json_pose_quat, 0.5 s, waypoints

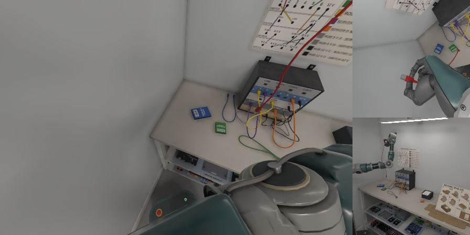R 322 -459 691, 64 77 3, 43 -33 -84, 3, tips 20 33 107, 21 57 108, 7 46 63, -10 43 56, -22 42 51. Base. Camera 118 -34 633, 53 -21 -82, -37 -93 0
{"arm": {"position": [0.322, -0.459, 0.691], "rotation": [0.578, -0.695, 0.045, -0.425], "gripper": 0.003, "thumb": [0.020, 0.033, 0.107], "index": [0.021, 0.057, 0.108], "middle": [0.007, 0.046, 0.063], "ring": [-0.010, 0.043, 0.056], "little": [-0.022, 0.042, 0.051]}, "base": [0.000, 0.000, 0.000]}

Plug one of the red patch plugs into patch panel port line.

{"arm": {"position": [0.369, -0.389, 0.660], "rotation": [0.611, -0.702, 0.041, -0.365], "gripper": 0.000, "thumb": [0.021, 0.052, 0.097], "index": [0.022, 0.040, 0.096]}}
